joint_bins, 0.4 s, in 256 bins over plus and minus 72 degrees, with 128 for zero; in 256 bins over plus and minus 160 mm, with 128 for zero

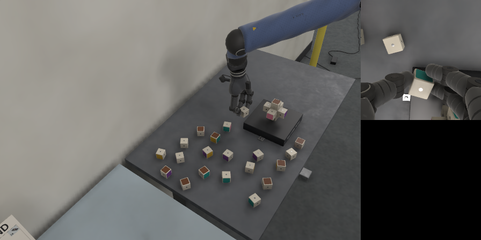R joints 120 23 -133 89 -68 30 -135, 841 -221 100, -10 -7 -99, 24 -97 5, 20, tips 0 -22 176, 15 16 176, -15 24 178. Torso joints 575. Base. Camera 199 557 1013, 59 -41 -70, -64 -77 -8

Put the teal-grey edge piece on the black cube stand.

127 137 126 132 125 121 104 6 128 128 127 128 129 128 128 128 128 128 128 128 128
